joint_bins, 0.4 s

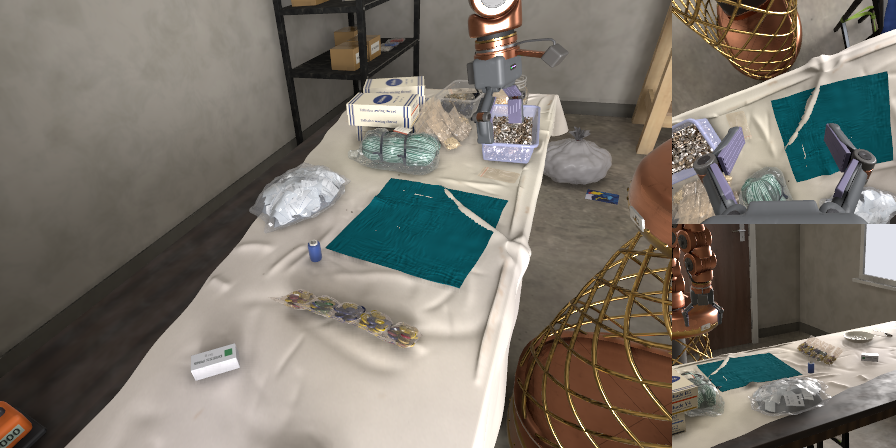R joints -5 6 11 30 -22 18 33, 403 22 154, -20 7 -98, 31 95 0, 96. Torso joints 534. Camera 327 738 457, 43 -70 -57, -88 -46 -10

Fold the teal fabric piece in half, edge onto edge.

137 130 116 135 139 112 152 138 128
